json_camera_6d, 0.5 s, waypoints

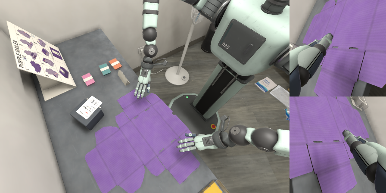R 5 -55 783, 0 49 87, -36 81 -46, 25, tips 47 87 62, 22 120 81, 4 129 86, -15 122 82. L 236 216 637, 2 49 87, 100 -7 2, 25, tips 47 -87 62, 22 -120 81, 3 -129 86, -15 -122 82. Base. Camera 1510, 0 -50 -86
{"right": {"position": [0.005, -0.055, 0.783], "rotation": [0.933, 0.314, -0.174, -0.359, 0.814, -0.456], "gripper": 0.025, "thumb": [0.047, 0.087, 0.062], "index": [0.022, 0.120, 0.081], "middle": [0.004, 0.129, 0.086], "ring": [-0.015, 0.122, 0.082]}, "left": {"position": [0.236, 0.216, 0.637], "rotation": [-0.075, -0.867, 0.493, 0.997, -0.075, 0.020], "gripper": 0.025, "thumb": [0.047, -0.087, 0.062], "index": [0.022, -0.120, 0.081], "middle": [0.003, -0.129, 0.086], "ring": [-0.015, -0.122, 0.082]}, "base": [0.000, 0.000, 0.000]}

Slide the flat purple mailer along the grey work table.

{"right": {"position": [-0.011, -0.006, 0.841], "rotation": [0.942, 0.292, -0.163, -0.334, 0.788, -0.518], "gripper": 0.025, "thumb": [0.046, 0.087, 0.062], "index": [0.022, 0.120, 0.081], "middle": [0.004, 0.129, 0.086], "ring": [-0.015, 0.122, 0.082]}, "left": {"position": [0.216, 0.260, 0.692], "rotation": [-0.043, -0.867, 0.497, 0.998, -0.013, 0.063], "gripper": 0.025, "thumb": [0.047, -0.087, 0.062], "index": [0.022, -0.120, 0.081], "middle": [0.003, -0.129, 0.086], "ring": [-0.015, -0.121, 0.082]}, "base": [0.000, 0.000, 0.000]}
